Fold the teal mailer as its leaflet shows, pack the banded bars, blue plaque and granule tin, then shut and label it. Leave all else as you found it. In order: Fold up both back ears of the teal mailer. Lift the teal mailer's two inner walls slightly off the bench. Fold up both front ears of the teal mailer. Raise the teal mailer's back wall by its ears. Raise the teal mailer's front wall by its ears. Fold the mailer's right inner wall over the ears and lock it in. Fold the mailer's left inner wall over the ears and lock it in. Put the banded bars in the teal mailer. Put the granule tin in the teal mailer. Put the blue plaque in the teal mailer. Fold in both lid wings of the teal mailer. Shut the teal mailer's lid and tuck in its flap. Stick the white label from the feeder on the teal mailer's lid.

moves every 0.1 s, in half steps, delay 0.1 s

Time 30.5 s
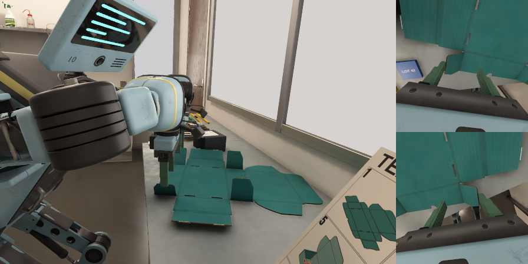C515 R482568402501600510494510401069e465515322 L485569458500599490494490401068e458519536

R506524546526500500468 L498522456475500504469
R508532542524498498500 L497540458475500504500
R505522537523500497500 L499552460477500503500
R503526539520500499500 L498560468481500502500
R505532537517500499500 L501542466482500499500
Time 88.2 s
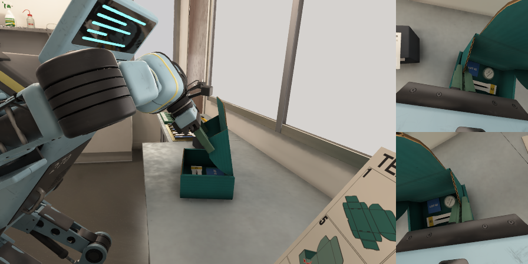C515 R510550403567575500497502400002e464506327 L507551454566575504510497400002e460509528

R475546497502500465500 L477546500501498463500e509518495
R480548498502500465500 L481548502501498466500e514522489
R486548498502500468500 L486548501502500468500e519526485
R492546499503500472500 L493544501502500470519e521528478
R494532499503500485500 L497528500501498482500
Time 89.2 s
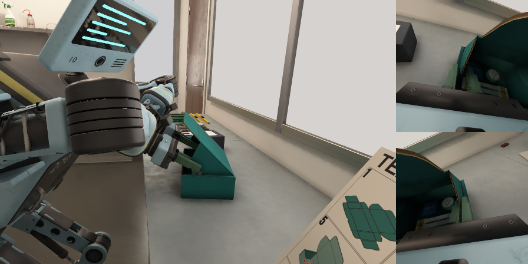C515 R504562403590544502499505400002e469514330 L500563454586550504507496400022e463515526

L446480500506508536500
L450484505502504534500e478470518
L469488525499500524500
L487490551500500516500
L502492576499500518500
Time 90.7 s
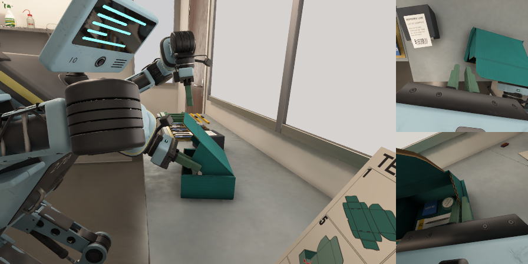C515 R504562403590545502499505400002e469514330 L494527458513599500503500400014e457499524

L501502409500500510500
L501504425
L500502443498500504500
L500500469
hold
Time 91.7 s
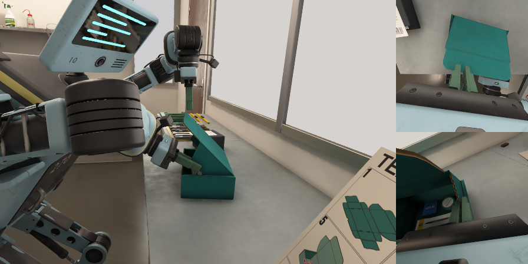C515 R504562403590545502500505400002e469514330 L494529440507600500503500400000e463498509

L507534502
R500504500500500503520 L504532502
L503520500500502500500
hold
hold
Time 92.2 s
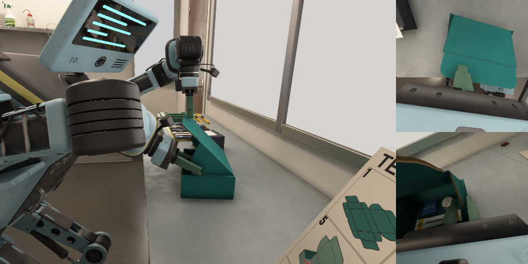C515 R504562403589545502500505400022e469514330 L495535440507600500502500400000e464501510

R500500500500500503500
R484490500494498518500
R465480498490494532500e480462488
R452478498492494538500e477460485
R452484492496498534500e479472481
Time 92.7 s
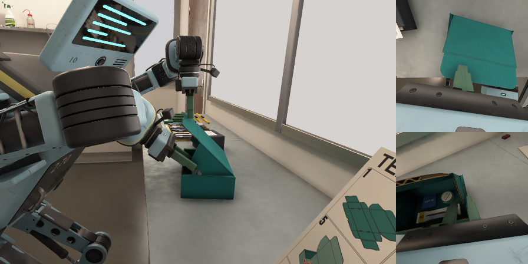C515 R497559403579562502502500400022e465508327 L495535440507600500502500400000e464501510

R470488473499500524500
R491490448500500516500
R507490425500500513500e457532411 L500500500
R520488417500500516538e451540414 L497502500
R551490449498500530500 L487516500
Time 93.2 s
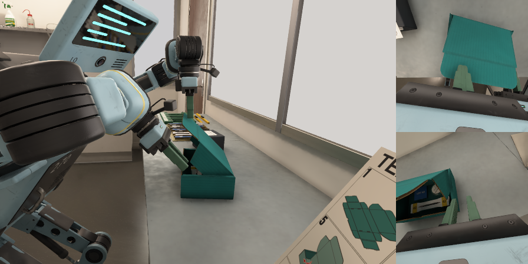C515 R496556388567574502503500400026e456512310 L495535440507600500502500400000e464501510

R579488490498500542500 L477532500
R587490515498500548500 L476544502e500510513
R582494522498502545500 L476548502
R574498535499502540500 L474552500
R566508563499500537500 L474558500
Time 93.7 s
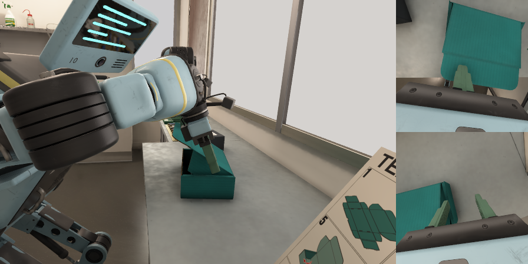C515 R517554391532595500502500400060e464512322 L488546440507600500502500400000e464505514

R557520583498500532500e556502624 L479562499
R550524591499502527500e546508627 L484562500
R542522584499502521500e535512623 L490558500
R534520570499500518500 L492556499
R526514551500500513500 L494544499
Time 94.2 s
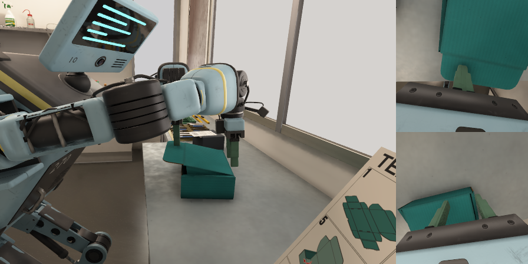C515 R529559412506600500503500400060e475515355 L484562440507600500502499400000e466511517

R513508526 L497524500
hold
hold
hold
hold
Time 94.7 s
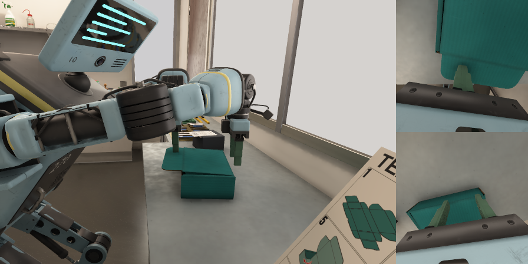C515 R530560416504600500503500400060e476516360 L484565440507600500502499400000e467513517

R498516501
R496534501500498500500
R496540501
R497534500 L497504500
R500520500 L482512497502498499500
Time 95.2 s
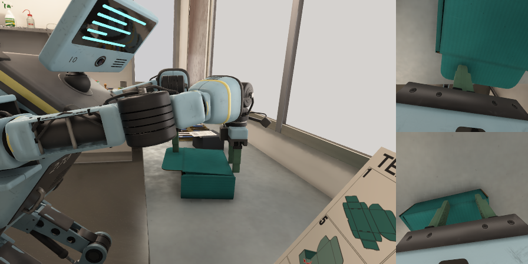C515 R530566416504600500504500400060e477520358 L483565440507600500502499400000e467513517

R500516500498500501500 L467524494
L469530494500498500500
L480532498e501506502
L496534501
L508536501
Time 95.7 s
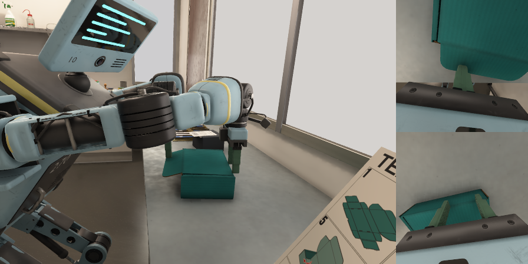C515 R530566416504600501504500400060e477520358 L478571439509600500504499400000e467514517

L513538500
L511538501
L508540501
L508536501
L514508502
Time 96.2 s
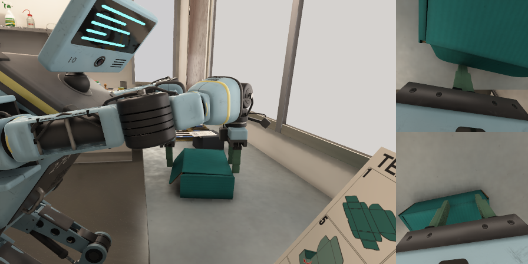C515 R530566416504600501503501400060e477520358 L479580439507600500503500400000e469519516

L517476502
L523458500
L526454500
L528456500
L526458500e495478497
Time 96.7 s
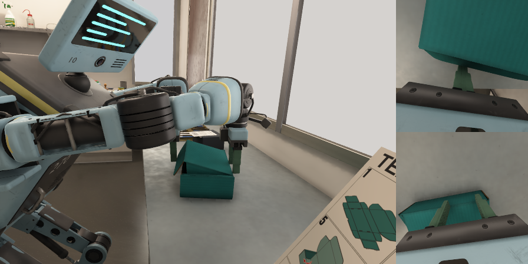C515 R530566416504600501503501400060e477520358 L483571439507600500504500400000e468516516

L521466501e495478497
L518474501
L524484501
L530494502
L522508502
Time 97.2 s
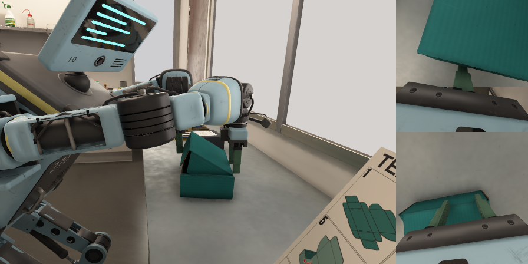C515 R530566416504600501503501400060e477520358 L488565439507600500504500400000e468513515

L511518501
L506520501
L506518501
L504516502
R498512501
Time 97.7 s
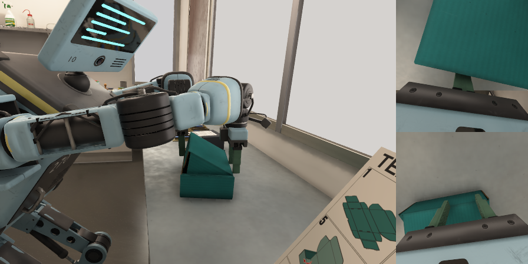C515 R530566416505600501503501400060e477520358 L489568439508600500504500400000e468515515

R500496500
R496474501495498504500
R473456501498498507500
R448456499499500511500e491468482
R439478495e493476469
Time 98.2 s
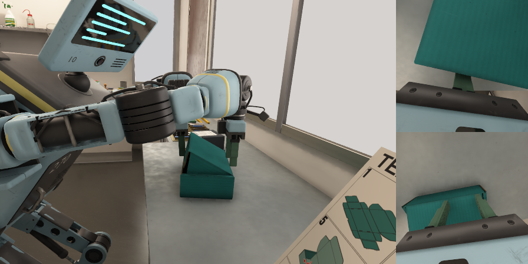C515 R524559416500600500504500400060e476516357 L489568439508600500504500400000e468515515

R446498497499500506500
R468512498499500506500
R484518500
R493520501
R493524501 L501512502
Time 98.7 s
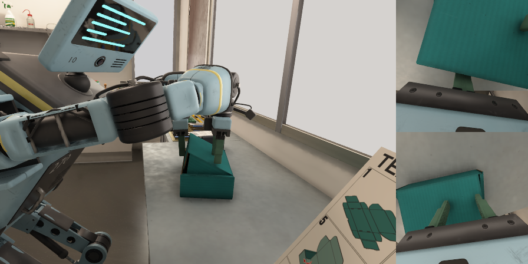C515 R515560415497600499503500400060e475516352 L489568439508600500504500400000e468515515

R497518500 L491498505500500500500
R500512500 L479482512500500497500
R500514500 L462462526501500489500e477466529
R497518500 L457452542502502480530
R499522498 L489462566512514480500
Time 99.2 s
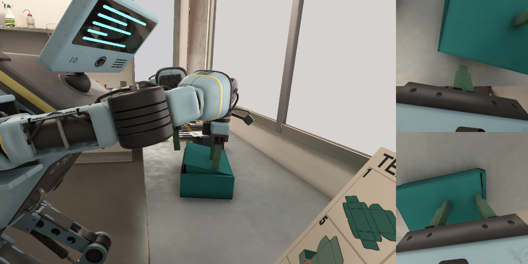C515 R515564415497600500503500400060e476518351 L482561445516599501503500400000e463509521

R500522500 L527476584522528482500
R500522500 L545482594530534483500
R502518499 L548482598532538482500e465494549
R502514499 L545486587535540482500e467494545
R502508499 L537492575537544483500e472496535
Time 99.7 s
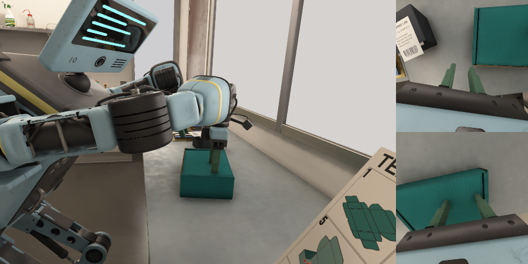C515 R514567415497600500503500400060e476519350 L492555469536592517474527407030e455508535

R504486499 L529498559540546486500
R508464491498500501484 L520500548540544486500
R515456462499502498500 L515504537540544486500
R519466428499504496500e487482452 L512506531540546486500
R524480409499506496500e481486435 L511506527541544487500
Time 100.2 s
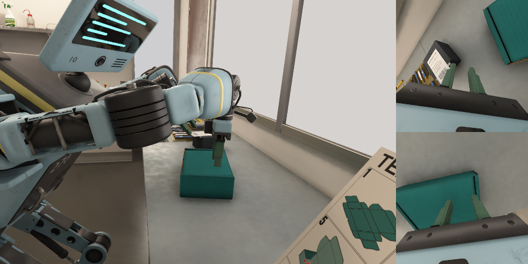C515 R517559407498600499502499400044e474516346 L497556481557577529447561442030e450509541

R525490403500506497500 L509506524537540488500
R526494405500504497500 L511502520531534491500
R524494412500504497500 L511502514523526494500
R519494425499504496500 L508500507512514496500e491498508
R515498442
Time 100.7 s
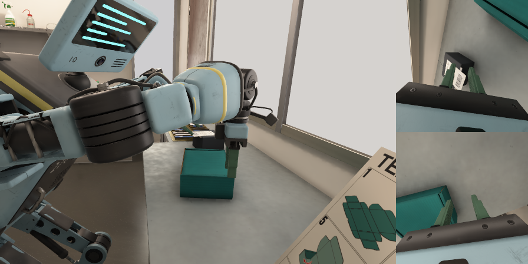C515 R524557383501600500498500400044e469516330 L500557486571564529441576475030e446509545

R508498468499502498500
L500500500500500500500
hold
hold
B499500501
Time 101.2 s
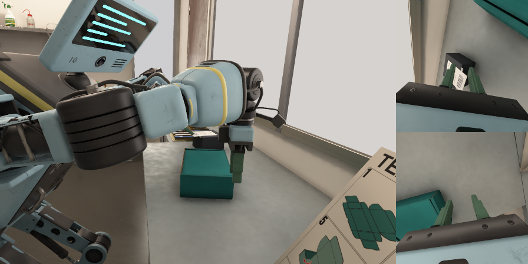C515 R525557379502600499497499400044e468516328 L500556486571564529441577476030e446509545

B494503510
R500500500 B486507522
L497500503500500500500 B482509529
B486507523
hold
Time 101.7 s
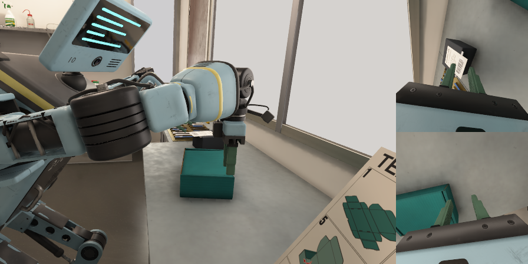C515 R520556394502600499504499400044e469516338 L488556498569564534443577471030e431509553

hold
hold
hold
hold
hold
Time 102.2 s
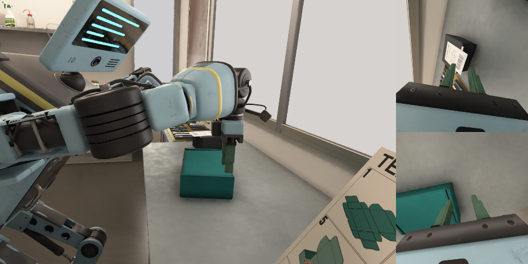C515 R521557393502600499504499400044e469516338 L489556497569564534442577472030e431509553

hold
L509512511500502500500
L519524521500506500500e490536523
L528534529500506500500e490552529
L532536530500506500500e488542523
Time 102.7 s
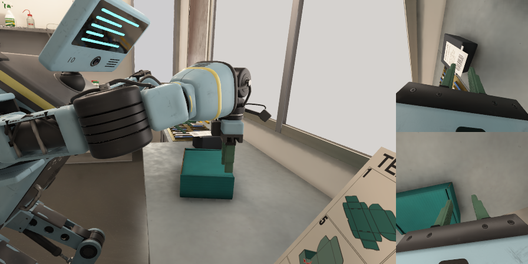C515 R521557393502600499504499400044e469516338 L493561501570564532441577473030e430516557

L532532523
L524524514500502500470
L515512506
hold
hold
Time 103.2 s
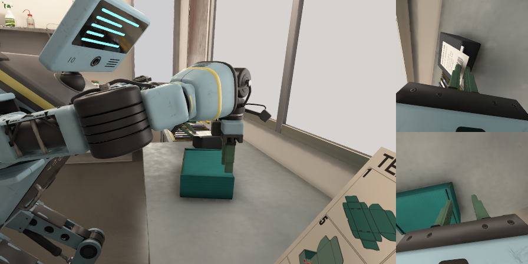C515 R521557393502600499504499400044e469516338 L498565505571564530441577475007e429519559

L503504503
L505478503500500497500
L509446505502500493500
L505416503502500493500
L505394496502500490500e493474495
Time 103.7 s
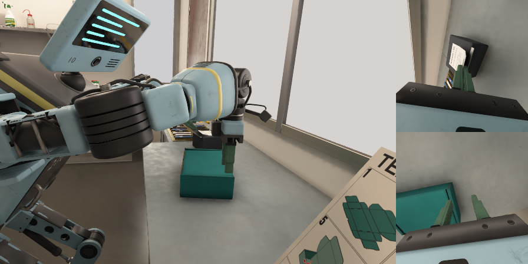C515 R521557393502600499504499400044e469517338 L499554505574560531445580477000e427516559

L503414462502504493500
L501446422502510499500
L504474397500514500500
L508494386500516500500e562472430
L508504383500516500500e562476421
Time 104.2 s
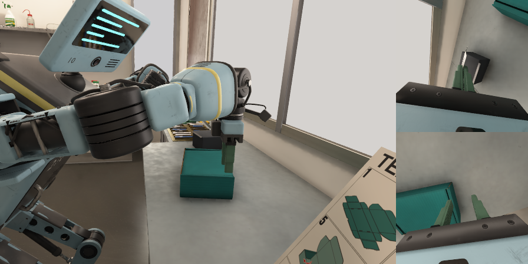C515 R521557393502600499504499400044e469517338 L500541485578558524445582483000e438508546

L507504381500516500500e559480417
L507504381500516500500e553486416
L510504382500518500500e546490414
L510504382500518500500e541492413
L507502381499518498500
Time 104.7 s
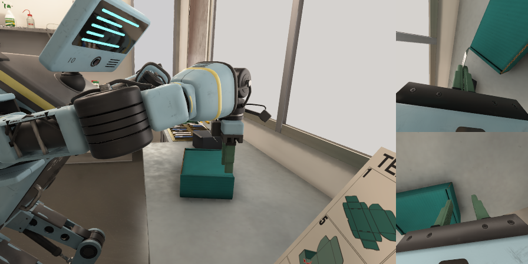C515 R521557393502600499504499400044e469517338 L503542453581558513443582492000e452504523

L505502383499518498500
L508504388500516500500
L507502404500514500500e516500428
L505502427500512500500e509498444
L501502460
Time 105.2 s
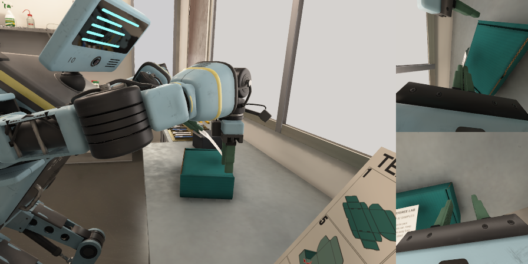C515 R521557393502600499504499400044e469516338 L504543425582558502442582499000e458504502

hold
L500500500
hold
L500502500
L500516500
L499532498
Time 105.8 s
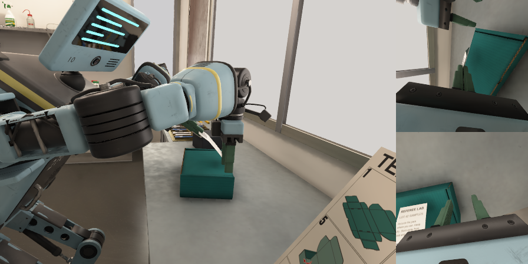C515 R521557393502600499504499400044e469516338 L504543424582558501442582500000e458505501

L496540498499502498500
R500500503 L490540498499502496500
R499504524 L484538500501500494500
R497506551500502500500 L482534499499500493500
R496510575 L483536501501500492500e504510489
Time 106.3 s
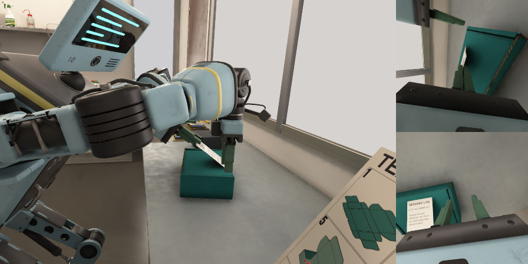C515 R521557396502600499504499400044e470517341 L502554423584555500445584500000e460510500

R495512589500504500500 L486536501501500492500
R494514592 L487534500501500494500
R495514589502502499500e511498568 L490532500500500497500
R497520572502502499500 L493520501
R498526548
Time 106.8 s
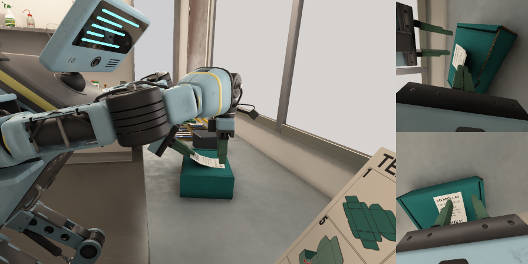C515 R520561420502600500501500400044e474517359 L498563423586550500450586500000e461514497

R499534524
R499536508 L500500500500500500512
R500524500
hold
hold
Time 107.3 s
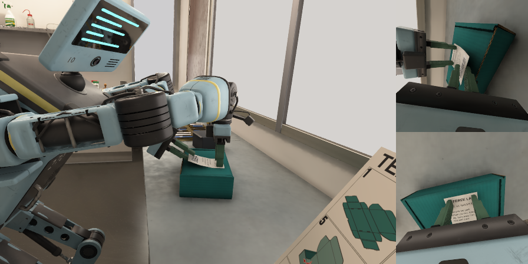C515 R519566425503600501500501400044e475520361 L498563423587550500450587500012e461514497

L497500500
L478496502500500503500
R500512497 L460492511501500507500
R500496497 L463492543500498510500
R496482498 L478494577499498508500e485484577
